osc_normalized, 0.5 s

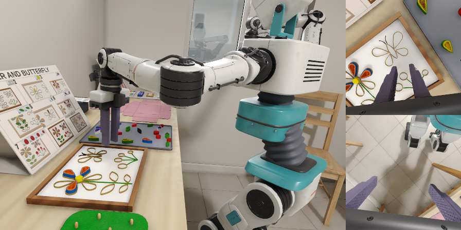R 312 -203 273, 0 0 -100, 0 100 0, 128. L 304 554 71, 0 1 -100, 38 -93 -1, 30. Base. Camera -318 856 370, 71 -65 -28, -65 -75 9

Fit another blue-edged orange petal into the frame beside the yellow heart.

[0.000, 0.000, 0.000, 0.000, 0.000, 0.000, -1.00, 0.236, -0.787, -0.071, -0.004, 0.001, 0.043, 0.54, 0.000, 0.000, 0.000]
